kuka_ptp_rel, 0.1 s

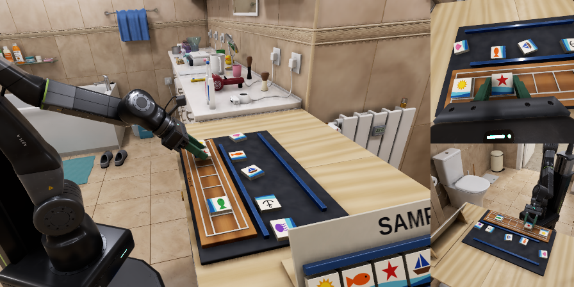R joints -46 -2 119 -34 22 44, 411 218 60, 62 34 -71, 48 -88 0, 47. Torso joints 208. Base. Camera 663 -418 430, -28 85 -45, 96 28 -6

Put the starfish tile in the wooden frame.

PTP_REL {A1 0.08, A2 0.06, A3 -0.04, A4 0.08, A5 -0.06, A6 -0.12}
GRIP(37.3)
